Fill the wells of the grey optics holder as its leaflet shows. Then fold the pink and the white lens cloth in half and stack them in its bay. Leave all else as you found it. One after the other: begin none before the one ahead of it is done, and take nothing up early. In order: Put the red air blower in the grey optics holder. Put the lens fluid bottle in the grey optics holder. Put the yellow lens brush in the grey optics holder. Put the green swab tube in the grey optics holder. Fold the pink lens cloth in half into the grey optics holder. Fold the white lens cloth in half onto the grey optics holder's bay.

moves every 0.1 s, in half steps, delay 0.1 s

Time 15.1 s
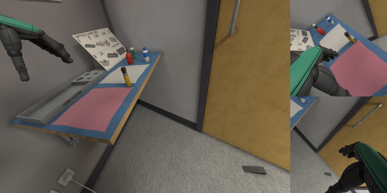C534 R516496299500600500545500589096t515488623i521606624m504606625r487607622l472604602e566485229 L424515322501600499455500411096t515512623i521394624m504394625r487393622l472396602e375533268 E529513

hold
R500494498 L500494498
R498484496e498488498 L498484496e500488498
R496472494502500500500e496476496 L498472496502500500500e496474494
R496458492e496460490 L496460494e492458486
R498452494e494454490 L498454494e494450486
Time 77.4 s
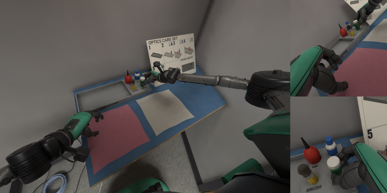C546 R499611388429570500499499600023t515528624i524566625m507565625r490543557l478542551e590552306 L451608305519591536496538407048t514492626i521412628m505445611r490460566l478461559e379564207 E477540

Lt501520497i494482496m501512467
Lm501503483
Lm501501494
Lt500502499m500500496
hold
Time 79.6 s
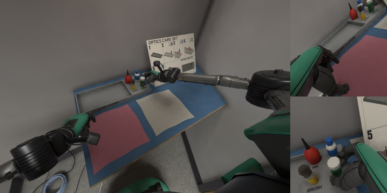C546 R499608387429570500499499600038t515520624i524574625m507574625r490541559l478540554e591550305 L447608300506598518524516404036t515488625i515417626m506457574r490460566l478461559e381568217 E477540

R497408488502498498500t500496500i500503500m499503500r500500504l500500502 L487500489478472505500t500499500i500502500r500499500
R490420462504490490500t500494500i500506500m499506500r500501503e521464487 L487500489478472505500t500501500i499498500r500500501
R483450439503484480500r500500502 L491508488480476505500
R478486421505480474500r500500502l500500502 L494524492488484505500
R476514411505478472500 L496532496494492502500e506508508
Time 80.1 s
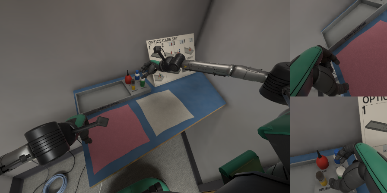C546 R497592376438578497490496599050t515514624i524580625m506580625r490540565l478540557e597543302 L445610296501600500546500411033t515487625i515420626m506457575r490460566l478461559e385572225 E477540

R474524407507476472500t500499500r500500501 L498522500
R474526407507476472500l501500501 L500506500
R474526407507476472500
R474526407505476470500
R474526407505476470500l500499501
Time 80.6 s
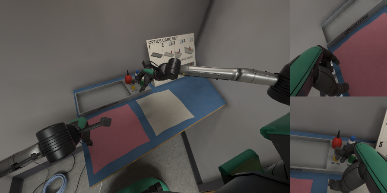C546 R493598355458590493471494595051t515513624i524580625m506580625r490540566l479540559e598543301 L444613296500600500547499412033t515487625i515420626m506457575r490460566l478461559e385572225 E477540

R474526409505476472500e485496515
R476526409507476472500
R476526409507476472500
R476528409505478472500
R479532423505480476500
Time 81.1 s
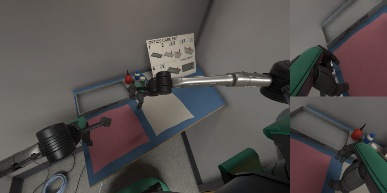C546 R488605331484598494451497587051t515513624i524580625m506580625r490540566l478539559e592544306 L444613296500600500547499412033t515487625i515420626m506457575r490460566l478461559e385572225 E477540

R486540451503486484500
R493538476502494492500
R498524490
hold
hold
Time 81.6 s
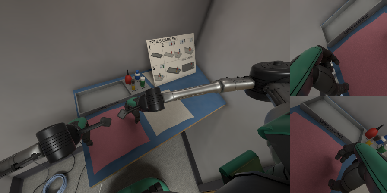C546 R487613321494600496444500583051t515513624i524580625m506580625r490540566l478539559e588547308 L444613296500600499547499412033t515487625i515420626m506457575r490460566l478461559e385572225 E477540

hold
Ri500501500
Rt500495501i499506502m500492497
Rt500487501i496515501m499474483
Rt500479500i494518500m500466464
Rt500480498i494516498m501475457
Ri495512497m501489468
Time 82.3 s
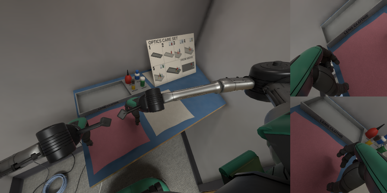C546 R487613321494600496444500583061t515497625i519597626m505549599r490540566l478539559e588547308 L444613296500600500547499412033t515487625i515420626m506457575r490460566l478461559e385572225 E477540

Ri497506498m500499486
Rm500499494
hold
hold
hold
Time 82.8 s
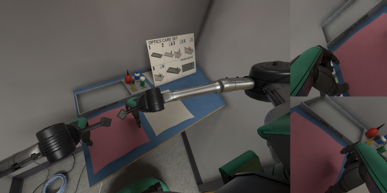C546 R487613321494600496444500583071t515488623i515606624m506543574r490540566l478539559e588546308 L444613296500600500547499412033t515487625i515420626m506457575r490460566l478461559e385572225 E477540

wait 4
R500502500t500502501i500492502 L500504500
R500506500t500507501i500486502 L500508500
R500508500t500511501i500484501 L498510502
R500508500t500513501i500488500 L498510502
R502506500i500489500 L498510500
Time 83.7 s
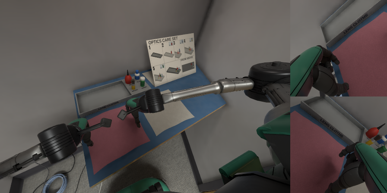C546 R487614322494600496444500583056t515496624i515590626m506543574r490540566l478539559e587547308 L444614296500600500547499412033t515487625i515420626m506457575r490460566l478461559e385572224 E477540

R502506500t500505499i500495500 L500508500
R500506500t500503498i500495500 L500508500
R500506500t500508499 L500508502500502500500
R500506500t500499500 L500508502
R500506500t500504500i500493499m500500499r500500499l501500499 L500508500
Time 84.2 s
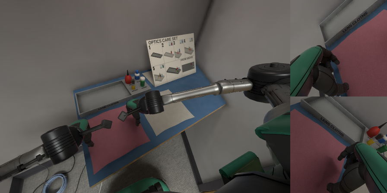C546 R487616322494600496444500583039t515508624i515581625m506543574r490540566l478539559e587548308 L444617296500600499547499411033t515487625i515420626m506457575r490460566l478461559e386573224 E477540

R500506500t500502500i500499500m500500501r500500501l501500500 L500508500
R502506500m500500501r500500501 L498508500
R502506500t500504500 L500508502
R500506500498502498500i500497500m500500499r500500499 L500508500
R500506500t500508500i500491499m500500497r500500497l500501498 L500508500
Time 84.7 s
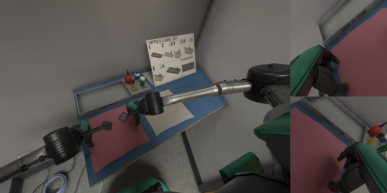C546 R487617322494600496444500583035t515511624i515580625m506543575r490540567l479539559e587548308 L444619297500600499546499411033t515487625i515420626m506457575r490460566l478461559e386574223 E477540

R500506502t500501500i499500500m500501500r500500499l500501500 L498510500
R502506502i500504500m500500501r500500501l500500501 L500510502
R500506500t500498500 L500510502
R500510500 L500512500
R500514500i500501500 L500516500500502500500
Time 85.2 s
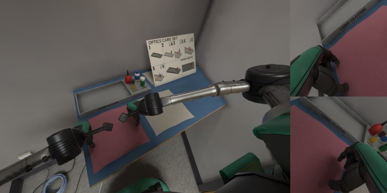C546 R487619322495600495445501583033t515513624i515580625m506543574r490540566l479539560e586549309 L444622297500600499546499411033t515487625i515420626m506457575r490460566l478461559e386574223 E477540

R500520500 L500520500
R500522498 L500522500
R500516498 L500516500
hold
hold
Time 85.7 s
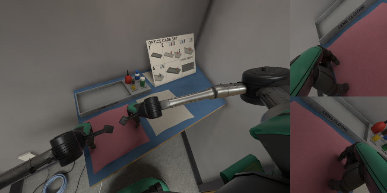C545 R487623322494600496445501583034t515513624i515580625m506543574r490540566l479539560e586551309 L444625298500600500546500411033t515487624i514420625m506457575r490460566l478461559e386575223 E477540

R502504500496500498500t500503500i500497500 L500510496496500498500t500497500i501503500
R504504498494500496500t500509500i500492500 L502506494494500498500t501491500i501509500
R504504496t500512500i500488500 L502504492t500488500i500512500
R506504494t500511500 L504506490t500489500i500505500
R508504490t500510500i500501500 L505506488t500490500i501499500
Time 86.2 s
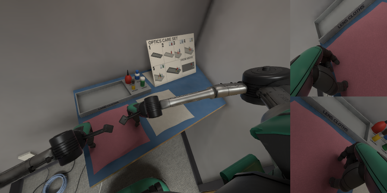C546 R487623322495600494445502583023t515522625i515579626m506543574r490540566l479539560e586550308 L444624297501600499546499411023t515478624i514421626m506457575r490460566l478461559e387575222 E477540

R507506488t500510500 L505506488t500490500
R508506490i501499500 L504506490
R506504492t500501499i501489499m500500499r500500499l500500499 L504506490t500499499i501508500m500500499r500500499
R506504492t501504497i502482498m500500497r500500497l500500497e502494500 L506506490t500496497i501516498m500500497r500500497l501499498
R506506490498500500500t501507496i502479497l501500497 L506506490498500500500t501493496i502520497
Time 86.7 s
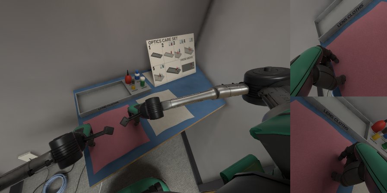C546 R488623320495600494445502583013t515532624i515578625m506543574r490540566l479539559e587550308 L445624295500600499546499411016t515467624i515415626m506457574r490460566l478461559e387575222 E477540

R506504490t501508497i502484497m500500497r500500497 L505506488i502518498m500500497r500500497l501499497
R506502492t501506498i501490498m500500497r500500497l501501497 L505504488t500494499i501513499m500500497r500500497
R506500494500500500500t500504499i500494499m500500497r500500497 L506502490t499507503i499495501m500500503r500500503l500501503
R502500496t499491504i498507503m500500504r500500504l500500503 Lt499507504i499493501
Rt498493504i498502503 Lt499505503
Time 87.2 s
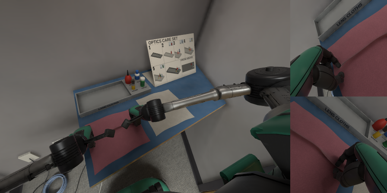C546 R490623318495600494445502583000t516541620i517559623m506543569r490540561l479540555e588550307 L446624293500600499546499411005t515463623i515429625m506457572r490460564l479461558e387576221 E477540

Rt499496503i500498502 L500504498t500499501
Ri500500502 Li500502500
Rt500501500i500500501 Lt501494498i501508499m500499498r500500498l500499498
Rt500506499i500496499m500500499r500500499 Lt501489496i501513498m500500497r500500497l501500497
Rt501512497i501491497m500500497r500500497l500500498 Lt501488496i501514498m500500497l501500497
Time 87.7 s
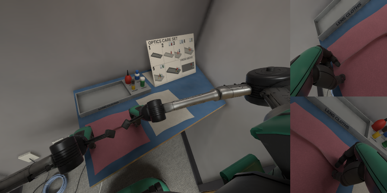C546 R489623318495600494445502583000t515535624i516558625m506543574r490540566l479539559e588550307 L446624293500600499546499411004t516462623i515429625m506457573r490460565l479461559e387576221 E477540

Rt501514496i502489496 L500504498m500500497r500500497l501500497
R500500500500500500500i502489496m500500497r500500497l501500497 L500498500500500500500t500496498i501508498m500500497r500500497
Rt501511496m500500497r500500497 Lt500496499i501507498m500500497r500500497l500500498
Rm500500497r500500497l501501498 Li501507499m500500497r500500497l500500498
R502502498m500500497r500500497l500500498 Lm500500497r500500497l500500498
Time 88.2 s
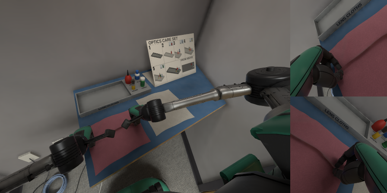C546 R489623318495600494445502583000t516542623i516557625m506544569r490540562l479539556e588550307 L446624293500600499546499411000t516453621i516439623m506457568r490460560l479461555e387576221 E477540

Rm500500497r500500497l500500498 Lt501496499i501506499m500500497l500499498
Rt500506498i501491497m500500497l500500498 Lt501494499i501507498m500500497r500499498l500499498
Rt500503499i501494498m500500497r500501497l500501498 L500502498m500499498r500499498
R504504496t499502500i500496499 L502504496t500494498m500499498l500499499
R506506494500500498500t499501500m500501499r499501499l500501499 L502506494t500493497i500509497m500499499r499499499l500499499
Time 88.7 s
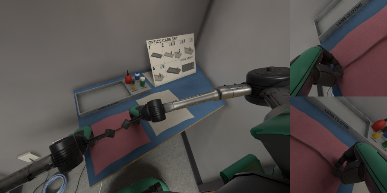C546 R489623318495600494445502583000t516541623i516557625m507544565r490541558l479540553e588550307 L446624293500600499546499411000t516453622i516439624m506456564r491459557l479460552e387576221 E477540

R506506494t499501500i500497499m500501501r499501501l500501500 L504506492m500499499
R506506496i500498499m500500502r500501502l500500502 L504504492r499499499l500499499
Rt499500500m500499503r500500503 Lt501494498r500499499
Ri500498500m500499504r500500503l501499503 Lr500498499
Rr500499503
